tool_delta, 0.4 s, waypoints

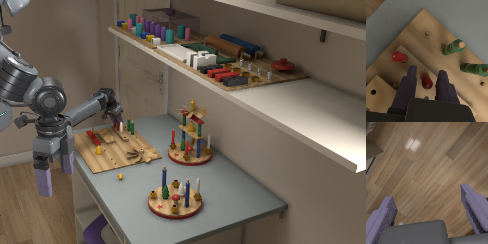R -277 540 853, 0 100 0, -23 0 -97, 94. L -323 964 2129, 21 90 38, 88 0 -48, 30. Base. Camera 1043, 2 41 91, 100 -4 0

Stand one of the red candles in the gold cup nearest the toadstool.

L500500500500500500479 B500500500
